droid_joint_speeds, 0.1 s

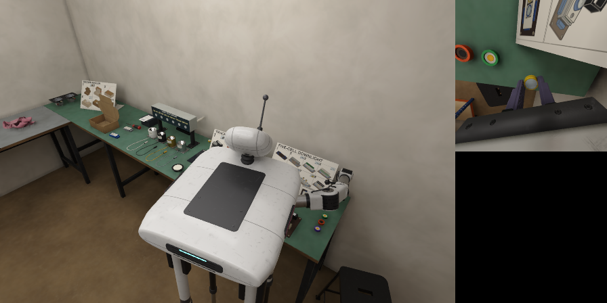R joints 76 101 -111 73 -72 73 73, 703 -411 66, 1 1 -100, 99 17 1, 27. Torso joints 673. Base. Camera -619 -267 1247, 75 33 -57, 41 -91 0

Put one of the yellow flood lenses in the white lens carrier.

[0.57, 0.27, 0.25, 0.93, 0.06, 0.00, -0.56, 1.00, 0.000, 0.000, 0.000, 0.00]
